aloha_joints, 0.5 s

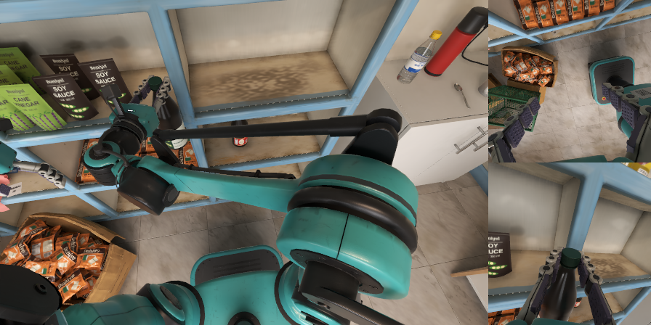R joints -55 14 122 -83 72 88, 541 129 1106, 95 -29 -11, -30 -96 0, 29. L joints 40 0 102 0 90 -40, 353 450 993, 0 0 -100, 0 -100 0, 116. Torso joints 19. Camera 40 -9 1510, 50 -8 -86, -16 -99 0
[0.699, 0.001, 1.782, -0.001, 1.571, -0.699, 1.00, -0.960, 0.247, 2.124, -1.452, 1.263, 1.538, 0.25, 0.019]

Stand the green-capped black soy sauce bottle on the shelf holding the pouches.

[0.699, 0.000, 1.781, -0.001, 1.570, -0.699, 1.00, -0.783, 0.307, 1.948, -1.429, 0.797, 1.473, 0.01, 0.019]
